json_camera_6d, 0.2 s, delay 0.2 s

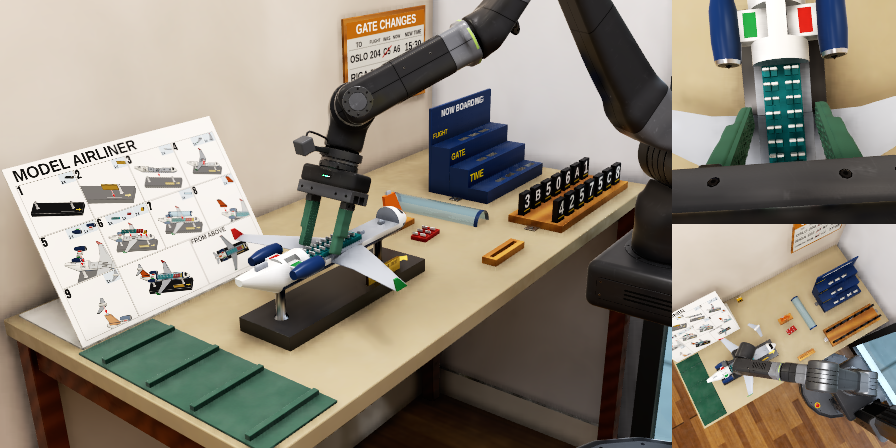R -25 30 1269, -23 97 4, -77 -20 61, 54. Base. Camera 596, -4 -93 -36
{"arm": {"position": [-0.025, 0.030, 1.269], "rotation": [-0.599, -0.107, -0.794, -0.768, -0.204, 0.607], "gripper": 0.054}, "base": [0.000, 0.000, 0.000]}

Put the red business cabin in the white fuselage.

{"arm": {"position": [-0.018, -0.016, 1.264], "rotation": [-0.598, -0.106, -0.795, -0.769, -0.204, 0.606], "gripper": 0.054}, "base": [0.000, 0.000, 0.000]}
